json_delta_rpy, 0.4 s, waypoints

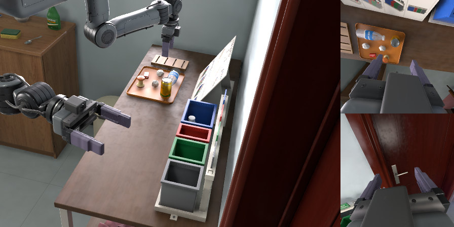R 439 -244 1286, 100 0 -4, 0 -100 -1, 94. L 162 616 1047, 0 0 -100, 21 -98 0, 79. Base. Camera 779 -752 1797, -31 74 -59, 89 44 9

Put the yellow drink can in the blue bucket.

{"right": {"position": {"x": -0.7, "y": -1.7, "z": 0.0}, "rotation": {"roll": -0.1, "pitch": 0.0, "yaw": 0.0}}, "left": {"position": {"x": -0.7, "y": -2.2, "z": -1.0}, "rotation": {"roll": -0.1, "pitch": 0.0, "yaw": 0.0}}, "base": {"forward": 5.9, "left": 14.9, "turn_left": -0.1}}
